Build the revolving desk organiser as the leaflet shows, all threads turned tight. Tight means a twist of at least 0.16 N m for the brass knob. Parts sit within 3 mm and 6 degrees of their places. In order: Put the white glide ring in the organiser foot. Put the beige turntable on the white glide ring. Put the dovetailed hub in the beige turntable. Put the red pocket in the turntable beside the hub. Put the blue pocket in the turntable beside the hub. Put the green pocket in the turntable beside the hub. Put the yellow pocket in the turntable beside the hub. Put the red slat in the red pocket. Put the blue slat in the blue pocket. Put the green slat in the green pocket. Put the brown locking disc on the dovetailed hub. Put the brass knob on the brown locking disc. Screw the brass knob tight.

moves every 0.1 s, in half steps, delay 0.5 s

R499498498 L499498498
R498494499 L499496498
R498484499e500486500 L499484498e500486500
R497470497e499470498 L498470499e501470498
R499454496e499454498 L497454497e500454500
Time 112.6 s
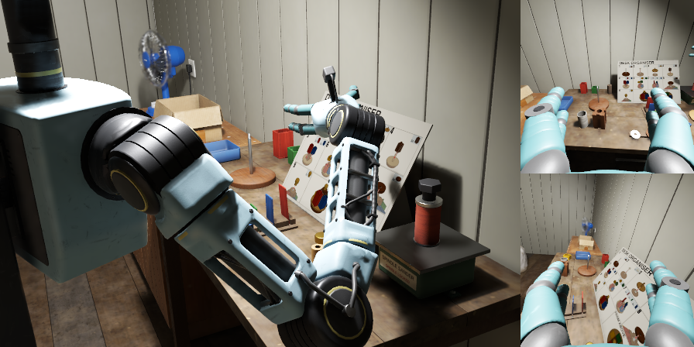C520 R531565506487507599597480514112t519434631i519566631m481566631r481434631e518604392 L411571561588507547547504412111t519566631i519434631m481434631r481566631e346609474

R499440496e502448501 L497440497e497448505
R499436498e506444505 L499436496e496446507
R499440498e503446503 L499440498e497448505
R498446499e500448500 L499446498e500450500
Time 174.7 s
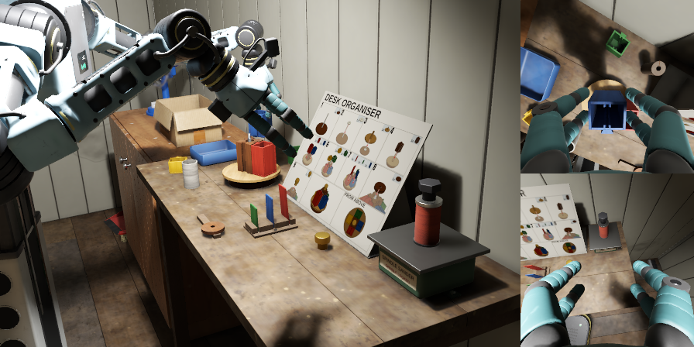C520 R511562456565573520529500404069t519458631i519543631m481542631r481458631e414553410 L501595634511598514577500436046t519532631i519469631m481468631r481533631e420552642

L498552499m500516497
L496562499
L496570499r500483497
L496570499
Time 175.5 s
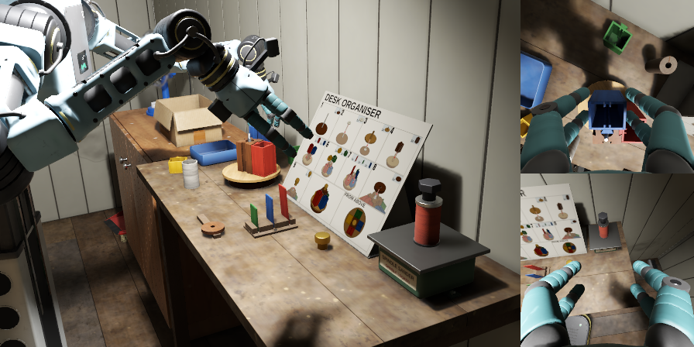C520 R511562456565573520529500404069t519458631i519543631m481542631r481458631e414553410 L501606634511599513575501434046t519532631i519469631m481468631r481533631e420555640

Lm500517496
Lr500483496
hold
Lt500506500i500493500m500511498r500489498
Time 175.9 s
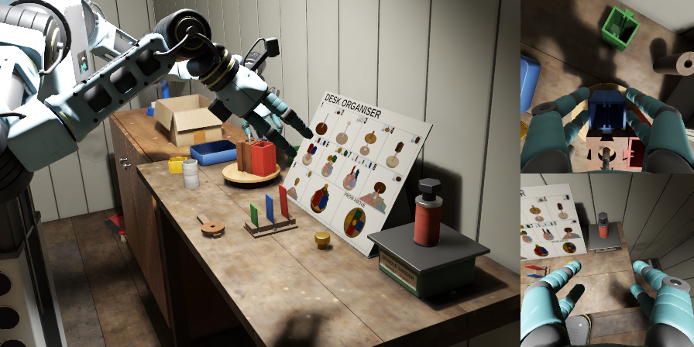C520 R511562456565573520529500404069t519458631i519543631m481542631r481458631e414553410 L501617634510599513575501434046t519532631i519469631m481467631r481532631e419559638

Lt500518500i500482500m500498500r500503500
L498496501t500521500i500478500m500489501r500511501
L504486505503504497500m500486502r500515502
L512478513507512494500m500484501r500517501
L533488532514530485500t500503500m500487499r500513499
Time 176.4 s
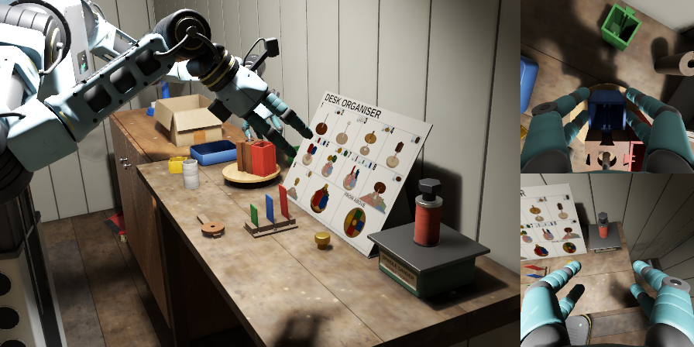C520 R511562456565573520529500404069t519458631i519543631m481542631r481458631e414553410 L501618634511599513575501434047t519532631i519469631m481467631r481532631e419559638

L555504550520546475500r500509499
L570518565522556468500m500495499r500505499
L571522568521560465500
L563524563517554468500e499496502
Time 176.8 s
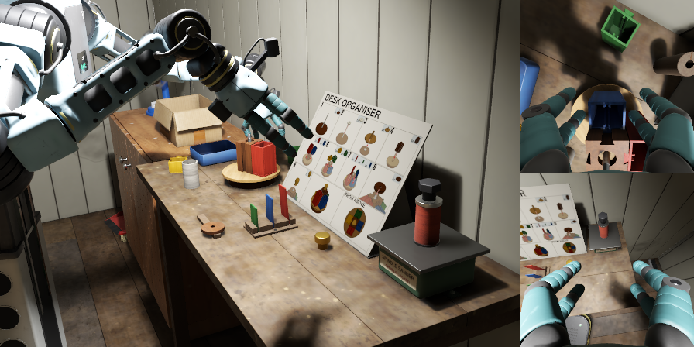C520 R511562456565573520529500404069t519458631i519543631m481542631r481458631e414553410 L502616635513598515574501432089t519553631i519447631m481455633r481545633e419559638

L551524551514544471500
L531526534508528479500
L513528517505514488500
L502520508503506495500
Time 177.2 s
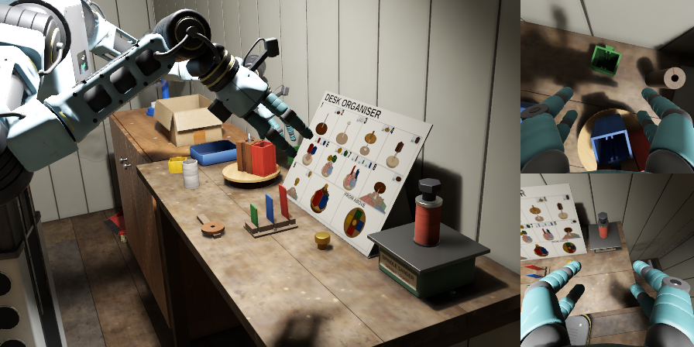C520 R511562456565573520529500404069t519458631i519543631m481542631r481458631e414553410 L513618644533593519550500413092t519554631i519446631m481447631r481553632e419558639

hold
hold
L499500498
hold
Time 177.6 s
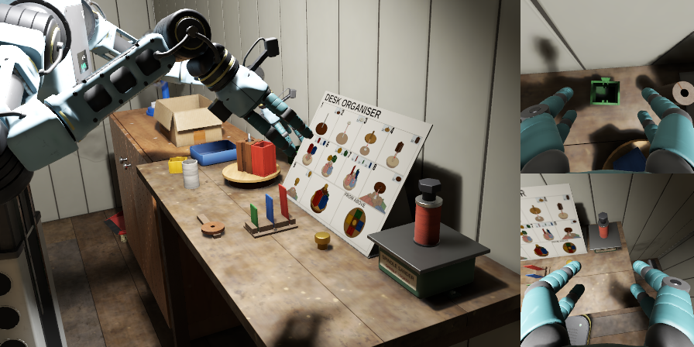C520 R511562456565573520529500404069t519458631i519543631m481542631r481458631e414553410 L521622651547587516532500405092t519554631i519446631m481447631r481554632e419558638

L498502499t500495500i500506500m500505500r500495500
L498518501t500489500i500512500m500511500r500489500
L499534502499498498500t500489500i500512500
L499544502t500489500i500512500m500511500r500490500
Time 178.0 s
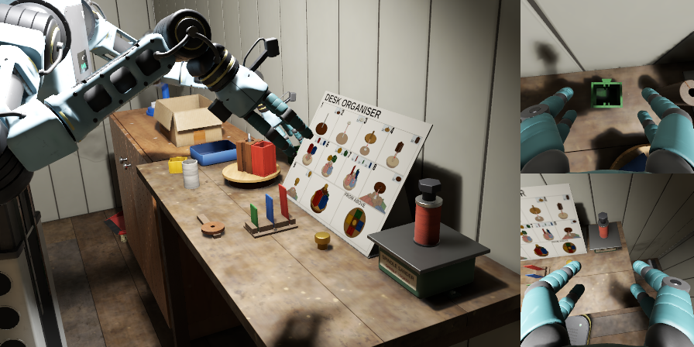C520 R511562456565573520529500404069t519458631i519543631m481542631r481458631e414553410 L521624652549586516530500405092t519554631i519446631m481447631r481554632e420559638

L499544502t500489500i500512500m500511500r500489500
L498534501t500489500i500512500m500511500r500489500
L498522501t500488500i500512500m500511500r500489500
L498510499t500489500i500511500m500512500r500488500
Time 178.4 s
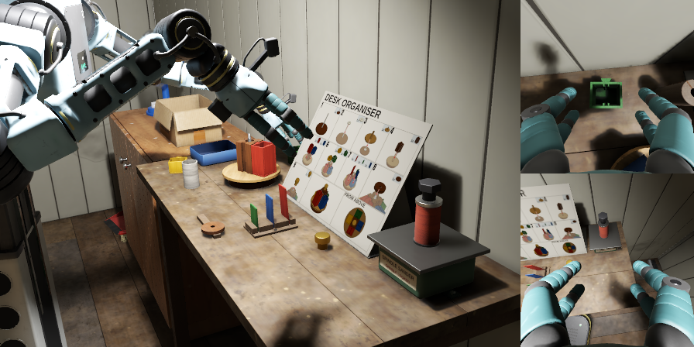C520 R511562456565573520529500404069t519458631i519543631m481542631r481458631e414553410 L521627651549586516530500405074t519545631i519455631m481454632r481546632e420560636

L498504499t500497499i500504499m500504499r500497499
Lt500493498i500514497m500510497r500490497
L498498501t500487496i500523494m500516495r500484495
L496476501t500485496i500526493m500518494r500482494
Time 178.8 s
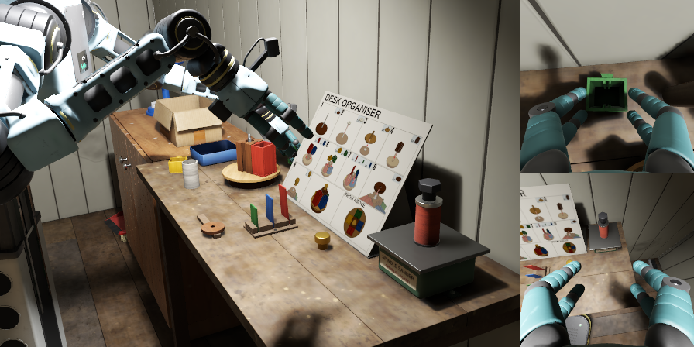C520 R511562456565573520529500404069t519458631i519543631m481542631r481458631e414553410 L521633652549586516531500405052t519534631i519466631m481464632r481536632e422562634

L494448500500502500500t500481496i500528492m500516495r500483495
L482412495500510500500i500529492r500490497
L465388488500522500500m500504499r500496499e448454562
L437382477500540500500i500528492
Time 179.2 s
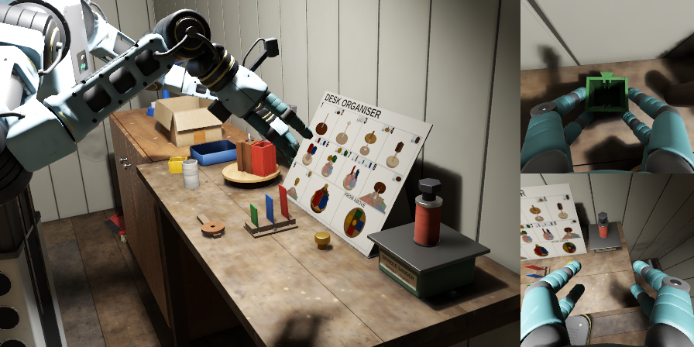C520 R511562456565573520529500404069t519458631i519543631m481542631r481458631e414553410 L521634652549585516531500405049t519532631i519467631m481474630r481527630e422562633

L415390467498556501500
L391410458498572501500
L377424452498582501500
L367436448498588501500
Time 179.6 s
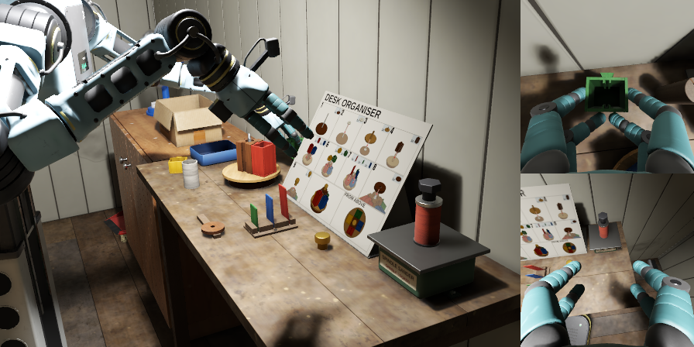C520 R511562456565573520529500404069t519458631i519543631m481542631r481458631e414553410 L520624651550585515528500404047t519531631i519467631m481491625r481509625e419560637

L369446447499588502500
L383468452498580501500
L404494458498568501500
L438518473498546501500
